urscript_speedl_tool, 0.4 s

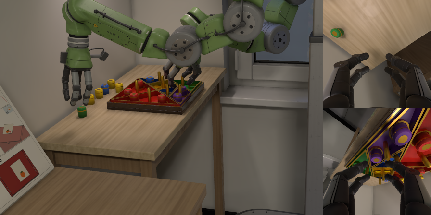R 26 532 1713, -22 84 49, -91 0 -42, 38, tips 18 -27 147, 18 27 147, -18 26 146, -18 -26 146. L -276 490 1459, -14 99 -8, 46 -1 -89, 38, tips 18 27 147, 18 -27 146, -18 -27 146, -18 27 146. Base. Camera 1340, -2 34 94, 100 6 0

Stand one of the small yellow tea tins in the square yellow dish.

speedl(in_tool([-0.174, -0.005, 0.029, -0.10, 0.25, -0.41]), a=5) # right
rq_move(178) # right
set_thumb([0.000, 0.000, 0.000]) # right
set_index([0.000, 0.000, 0.000]) # right
set_middle([0.000, 0.000, 0.000]) # right
set_ring([0.000, 0.000, 0.000]) # right
speedl(in_tool([0.106, -0.182, 0.002, 0.07, 0.09, 0.86]), a=5) # left
rq_move(178) # left
set_thumb([0.000, 0.000, 0.000]) # left
set_index([0.000, 0.000, 0.000]) # left
set_middle([0.000, 0.000, 0.000]) # left
set_ring([0.000, 0.000, 0.000]) # left
set_base([0.000, 0.000, 0.000])
